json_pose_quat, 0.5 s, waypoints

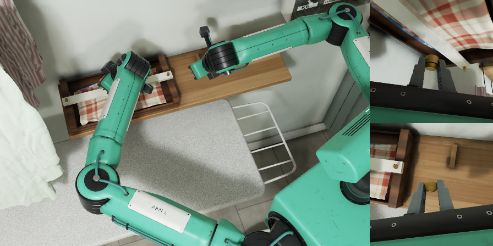R 666 -32 1065, 53 -1 -85, -3 -100 -1, 21. L 803 234 1063, 57 25 -78, -40 92 0, 21. Base. Camera -41 532 2311, 40 -29 -87, -59 -81 0
{"right": {"position": [0.666, -0.032, 1.065], "rotation": [0.001, -0.961, 0.013, -0.276], "gripper": 0.021}, "left": {"position": [0.803, 0.234, 1.063], "rotation": [0.323, -0.192, 0.924, 0.068], "gripper": 0.021}, "base": [0.000, 0.000, 0.000]}

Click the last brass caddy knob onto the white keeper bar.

{"right": {"position": [0.689, 0.023, 1.065], "rotation": [-0.002, -0.960, 0.036, -0.279], "gripper": 0.000}, "left": {"position": [0.820, 0.320, 1.062], "rotation": [0.316, -0.249, 0.911, 0.086], "gripper": 0.000}, "base": [0.000, 0.000, 0.001]}
